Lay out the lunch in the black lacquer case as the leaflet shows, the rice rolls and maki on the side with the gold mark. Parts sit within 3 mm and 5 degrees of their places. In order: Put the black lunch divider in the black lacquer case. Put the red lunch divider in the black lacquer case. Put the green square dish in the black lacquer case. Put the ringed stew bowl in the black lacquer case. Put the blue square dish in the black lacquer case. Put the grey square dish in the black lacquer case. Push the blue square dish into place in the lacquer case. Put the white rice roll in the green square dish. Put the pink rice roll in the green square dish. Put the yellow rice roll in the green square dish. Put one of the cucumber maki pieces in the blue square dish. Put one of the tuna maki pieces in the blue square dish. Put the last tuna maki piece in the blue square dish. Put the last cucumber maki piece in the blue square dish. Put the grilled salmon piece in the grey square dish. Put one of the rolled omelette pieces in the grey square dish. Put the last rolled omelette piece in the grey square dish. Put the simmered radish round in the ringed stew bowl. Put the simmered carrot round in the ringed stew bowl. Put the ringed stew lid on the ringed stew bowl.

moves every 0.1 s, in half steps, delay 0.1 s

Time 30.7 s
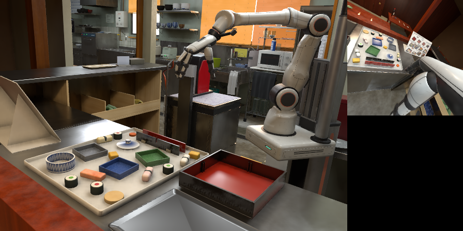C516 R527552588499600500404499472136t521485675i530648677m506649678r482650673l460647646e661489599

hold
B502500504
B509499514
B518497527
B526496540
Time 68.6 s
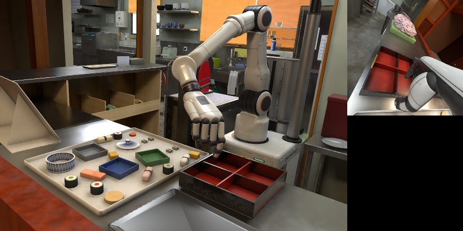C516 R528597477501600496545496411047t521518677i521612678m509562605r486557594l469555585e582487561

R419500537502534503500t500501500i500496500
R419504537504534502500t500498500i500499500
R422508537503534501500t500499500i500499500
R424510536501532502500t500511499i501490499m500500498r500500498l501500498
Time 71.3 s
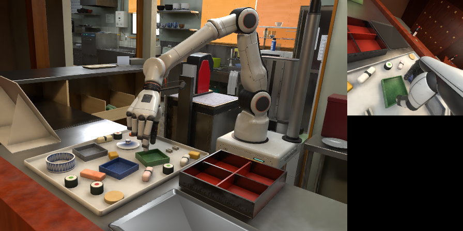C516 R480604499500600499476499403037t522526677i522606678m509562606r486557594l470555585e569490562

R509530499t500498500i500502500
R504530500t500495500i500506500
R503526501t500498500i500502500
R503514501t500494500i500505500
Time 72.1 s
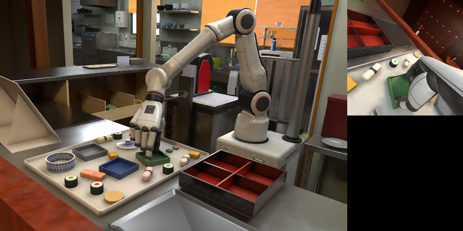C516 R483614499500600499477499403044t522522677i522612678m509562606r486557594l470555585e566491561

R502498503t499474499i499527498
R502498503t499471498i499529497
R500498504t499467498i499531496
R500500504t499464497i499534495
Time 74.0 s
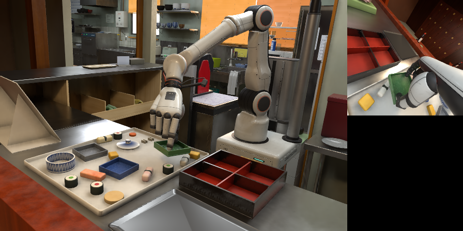C516 R503598492499600499484499401041t525530674i522623678m509562606r486557594l470555585e584486566

R603486461499490498500i498541490
R605490460499488498500
R603494461499488498500t501461499
R602498459499488498500
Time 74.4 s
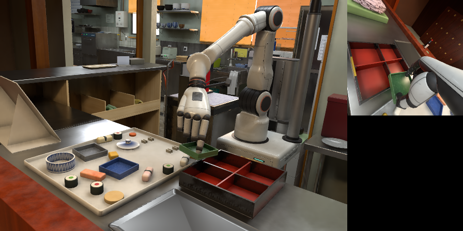C516 R526596483498600500492500400040t525531673i521624678m509562606r486557594l470555585e596486572

R602500459499488498500t501461499
R602504459498490497500t500461499
R603508461498490497500
R601508462499488498500t501461499
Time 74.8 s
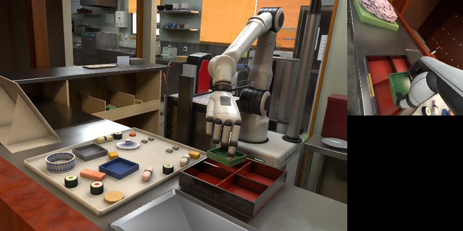C516 R548597474498600500500500400040t525531674i521624678m509562606r486557594l470555585e601487579

R595508464499488498500i499540490
R583508467498492497500
R562506475498494497500
R544502484498494497500
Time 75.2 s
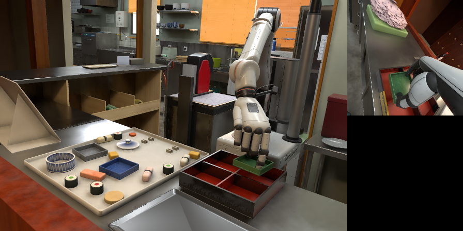C516 R568599466498600501507501400040t525532673i521625678m509562606r486557594l470555585e599487582

R521500492
R506498498
hold
hold
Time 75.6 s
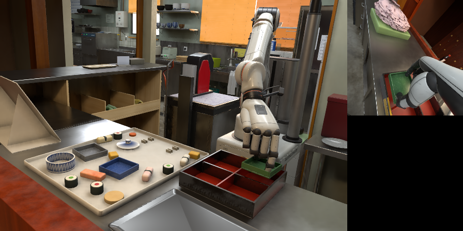C516 R572599464499600500509500400040t525532673i521625678m509562606r486557594l470555585e598487582

hold
hold
R497498499
R496498500
hold
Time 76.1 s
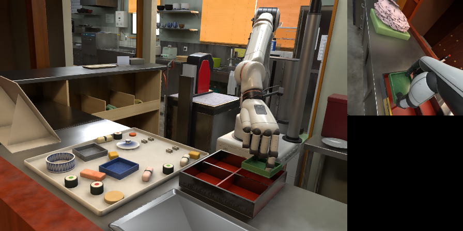C516 R572599464500600500509500400040t525532673i521625678m509562606r486557594l470555585e598487582

hold
hold
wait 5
R502516499
R502534496499500498500
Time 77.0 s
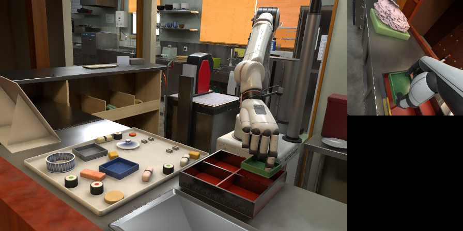C516 R572600464499600500509500400040t525532673i521625678m509562606r486557594l470555585e598487582

R501544497
R500540500
R500532500
R499522498i500539490
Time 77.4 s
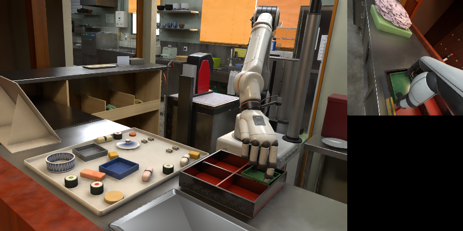C516 R572609463500600500509500400040t525532673i521625678m509562606r486557594l470555585e596486575

R499516498
R499514498
R500508500
hold
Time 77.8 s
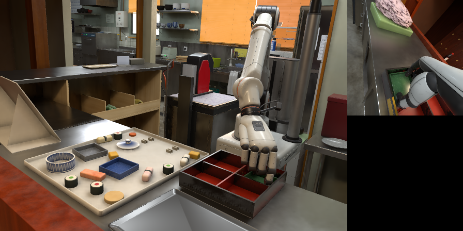C516 R572613463500600500509500400040t525532673i522625679m509562606r486557594l470555585e594486572

Ri499540489
hold
Rt497472502i498519497
R502502499497498499500t496479503i499499500
Rt496482503i499492500
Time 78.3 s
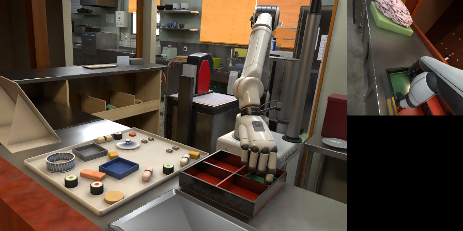C516 R572613463500600501509501400040t525531674i522624678m509562606r486557594l470555585e594486571

R500504500t497488501i500498499
R502502499i500501499
Rt499499500i501497500m500500499r500500499l500500499
R502500499t499503500i501494500m500499495r500500496l501500496
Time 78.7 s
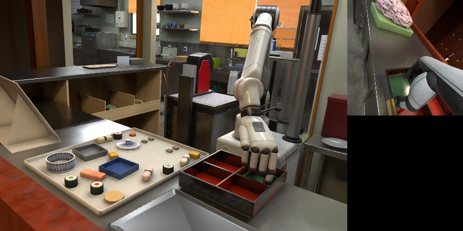C516 R572613462500600500510500400044t523523676i521614678m509562606r486557594l470555585e594486570

R501500497t499501500i500496500r500500496l501501496
Rt499500500i499500500m500500495r500500496l501501496
Rt499494500i499506500m500501504r500500503l500500503
R498496501t500502500i500499500
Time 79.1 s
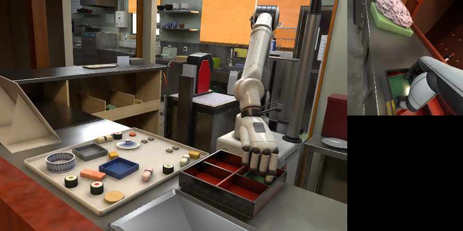C516 R573613461500600500510500400040t521524676i521609678m509561600r486557590l470556580e593486570

R498494501t500505500i500495500m500500504
R498494501t501510500i501490500m500500498r500501498l500501498
R501494502t500513499i501487499m500500495r500500496l501501496
R501494502t500499500i500502500m500500501r500500501l500500501
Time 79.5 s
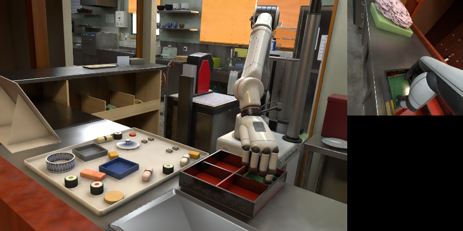C516 R572612461500600499510499400035t522527676i521605678m509562604r486557593l470556583e594486570

hold
R498498501t500493501
hold
hold
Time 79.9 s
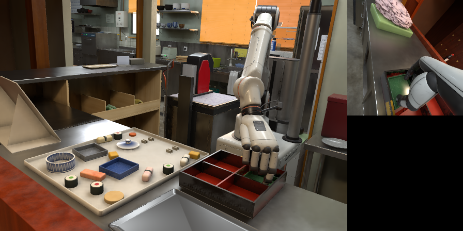C516 R573612461500600499510499400036t522527676i521607678m509562605r486557593l469556584e594486571

Rl501500500
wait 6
R499474503
R497450502t500497500i500503500
R477436505500506500500t500492500i500508500
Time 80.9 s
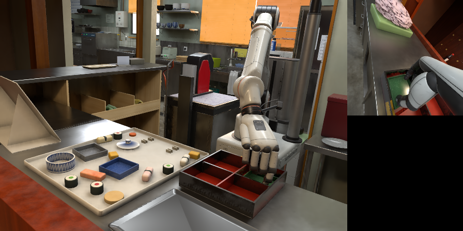C516 R573610461501600499510499400037t522526677i521607678m509562605r486557594l470556584e594486572

R452436507501510502500t500486500i500513500
R423456509501516502500t500484500i500516500
R403480511500520500500t500485500i500515500
R394494512502520499500i500509500
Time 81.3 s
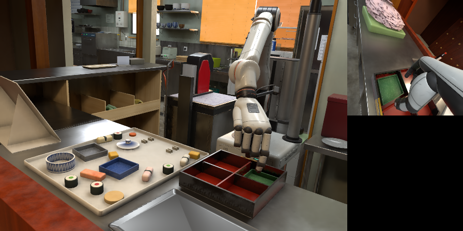C516 R563597462500600499503499400058t522512677i521621678m509562605r486557594l470556584e597486578

R394494512503520501500
R393494513501522502500
R393494513499524503500
R393494513502522503500
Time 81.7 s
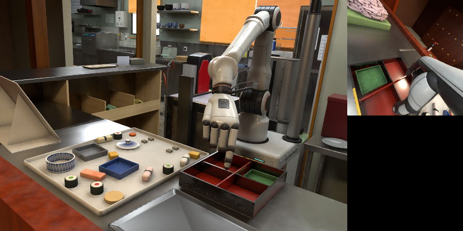C516 R537596465501600499484499401071t521503677i521630678m509562605r486557594l470556584e594486570

R394494512502522503500
R394494512500522504500
R395496514500522504500
R394496512499522503500
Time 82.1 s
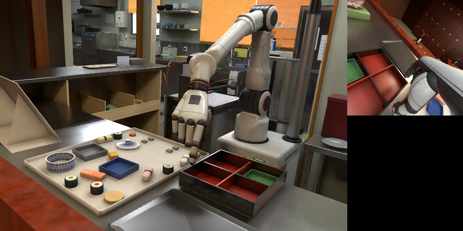C516 R517595467501600499471500404071t521503677i521630678m509562605r486557594l470556584e588486565

R394498512499522503500
R393498513502522503500
R395500514502522503500
R395500514499522503500
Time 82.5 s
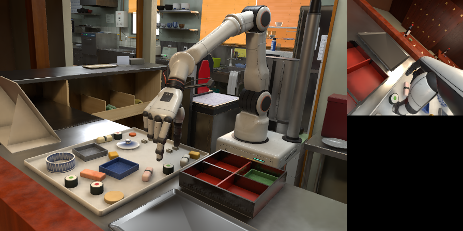C516 R494594469501600499455500411071t521503677i521630678m509562605r486557594l470556584e579488559

R395502514499522503500
R393502513500522504500
R394504512500522504500
R394504512500524504500
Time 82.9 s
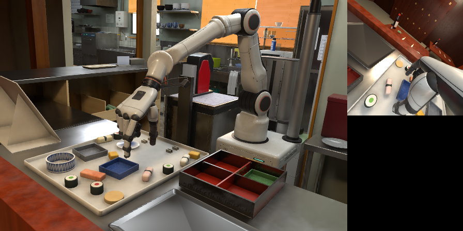C516 R471595472501600500441500419071t521503677i521630678m509562605r486557594l470556584e567492553

R395506514500524504500
R395506514500522504500
R395506514499522506500
R395506514499522506500
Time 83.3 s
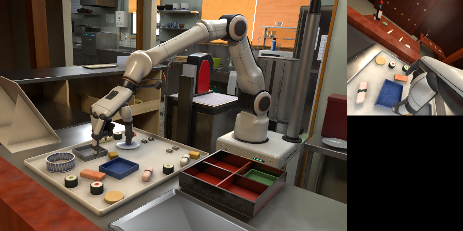C516 R445597474501600500427501431071t521503677i521630678m509562605r486557594l470556584e550501547

R395508514500522504500
R394508512500522504500
R398508510499522503500
R406508512500520504500
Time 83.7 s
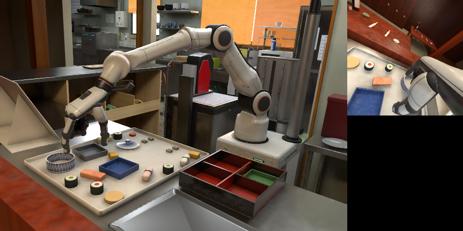C516 R425598477501600500418500443071t522503677i521630678m509562605r486557594l470556584e539509544

R416506513500518504500
R436504507499514506500
R455502504499510506500
R478500502
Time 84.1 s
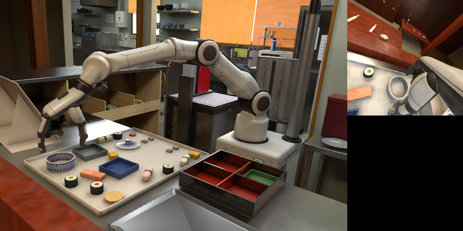C516 R407600479501600500411500454071t521503677i521630678m509562605r486557594l470556584e528523541

R494498502499502503500
hold
hold
hold
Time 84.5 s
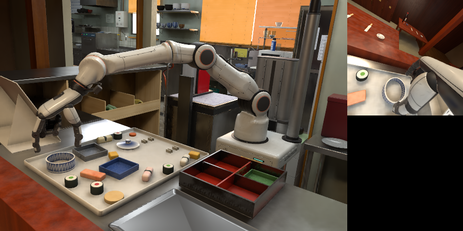C516 R404600479499600499410499456071t522503677i521630678m509562605r486557594l470556584e526525541

hold
hold
R506498501
hold
hold
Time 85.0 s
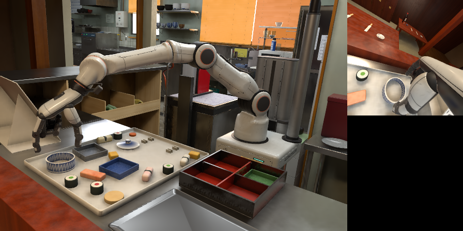C516 R404600479499600499410499456071t522503677i521630678m509562605r486557594l470556584e526525541

hold
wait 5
R507512493
R512526485
R513532487
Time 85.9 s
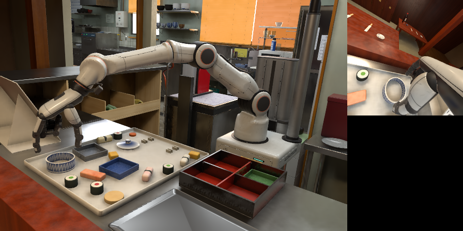C516 R404601478499600499410499456071t521503677i521630678m509562605r486557594l470556584e527525540

R508528495
R504526500
R502524499
R503514501
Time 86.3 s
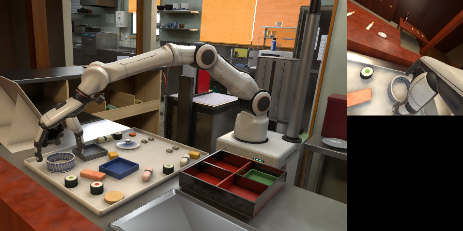C516 R406608477499600499410499456071t522503677i521630678m509562605r486557594l470556584e527525539

hold
hold
Rt500503500i500497500
Rt500508500i500491500
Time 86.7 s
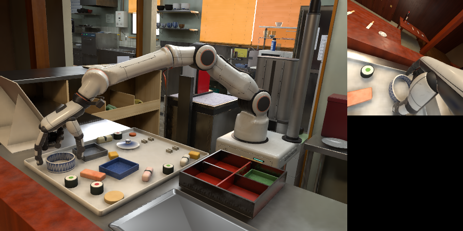C516 R406610477499600499410499456071t522503677i521630678m509562605r486557594l470556584e526526539

Rt500512500i500488500
Rt500504500i500496500r500500499
Rt500507500i500494500m500500496r500500496l500500497
Rt500512500i501489500l501500496
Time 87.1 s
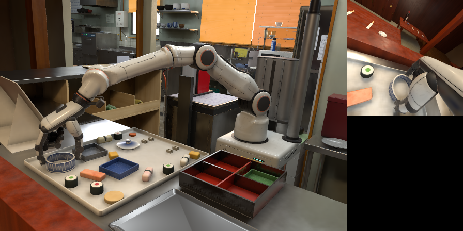C516 R406610477499600499410499456059t522511677i521621678m509562605r486557594l470556584e526526539

Rm500500495r500500496
Rt501514500i501487500m500500495r500500496l501501496
Rr500500496
Rm500500496r500501496l500501497
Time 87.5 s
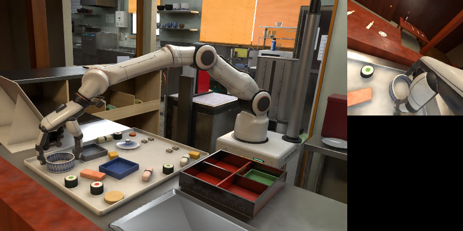C516 R406610477499600499410499456057t521512677i522620678m509562599r486557588l470556580e526526539

Rm500500496r500501496l500501497
R501494502
R503474501m500500496r499501496l500501497
R508450497
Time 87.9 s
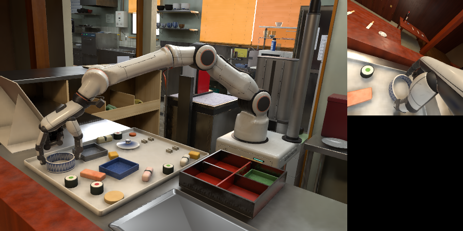C516 R406610477499600499410499456057t522512677i522620678m509562594r486558583l470558576e526526539

R535440492501502502500m500501497r499501497l500501498
R566450484501504502500
R588466478500506500500m500502498r500502499l500501499
R602478474502508499500
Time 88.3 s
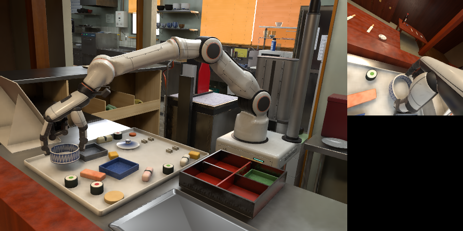C516 R413600475498600499410498457057t522512677i522620678m509563590r486559580l469559573e533517540

R606486473502508499500
R606488473502506499500
R604488474502506496500
R604488474502508496500
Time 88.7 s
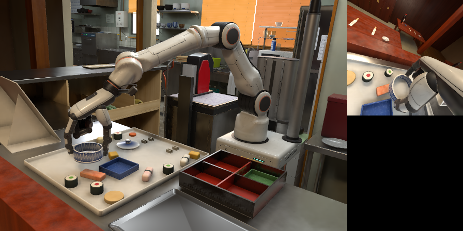C516 R435597469497600499407497463058t522512677i522620678m509564589r486560580l469560572e549504541

R604488474501508497500
R606490473502508499500
R604492474503508498500
R606492473502506496500
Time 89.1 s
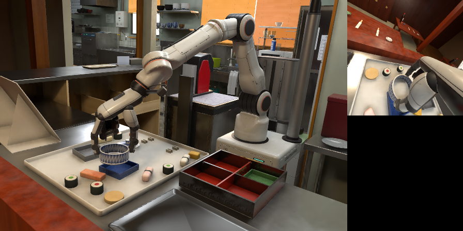C516 R457594463497600499405497468058t522512677i522620678m509564589r486560580l469560572e562496543

R606494473501506497500
R606496473501508497500
R604498474501508497500
R603498473502506499500
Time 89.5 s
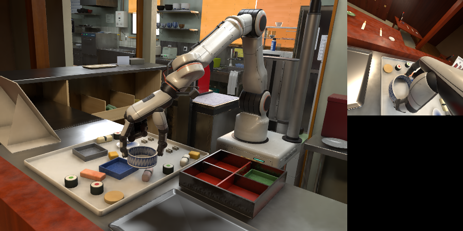C516 R481593457498600499404497474058t522512677i522620678m509564589r486560580l469560572e574492546

R606500473502506499500
R606500473501508497500
R604502474501508497500
R603502473501506497500
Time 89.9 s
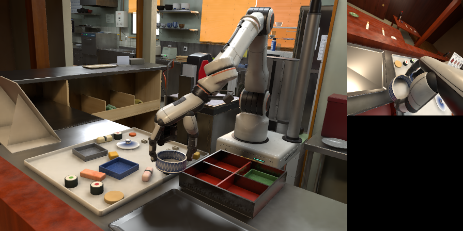C516 R503593451497600499402497479058t522512677i522620678m509564589r486560580l469560572e581490548

R604506474502506496500
R604506474501508497500
R603506473501508497500
R602506474501506497500
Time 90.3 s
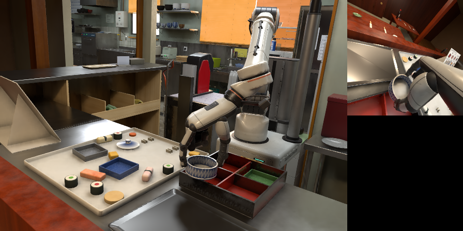C516 R526594445497600499401497485058t522512677i522620678m509564589r486560580l469560572e587489547

R596506475501506497500
R586504479501506497500
R566502484
R544502491501502497500
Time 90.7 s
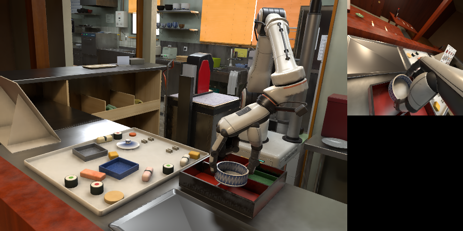C516 R549596439497600499400497491058t522512677i522620678m509564589r486560580l469560572e592491542

R521500496
R507500500
R501498502501500497500
R499498503501500497500
